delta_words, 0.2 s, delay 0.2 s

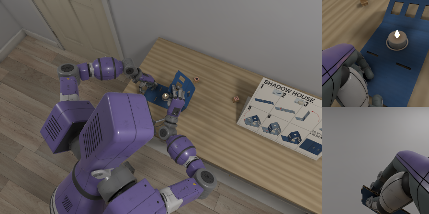R 34 950 539, 0 6 100, 46 -89 6, 0, tips 16 37 124, 22 51 126, 4 51 124, -12 48 122. L -113 1156 633, -7 93 -35, -89 -22 -41, 19, tips 17 -23 106, 17 -71 108, 6 -44 74, -10 -40 66. Base. Camera 1160, -3 91 42, 100 3 0

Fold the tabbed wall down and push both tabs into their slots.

R left 26 down 31 away 15 tipnear 8 tipright 16t501517494i498489496m500499500r500498499 L left 5 down 13 near 2 tipnear 1 tipleft 2 open 7t500500500i497488506m500500500r500500500 B500500500
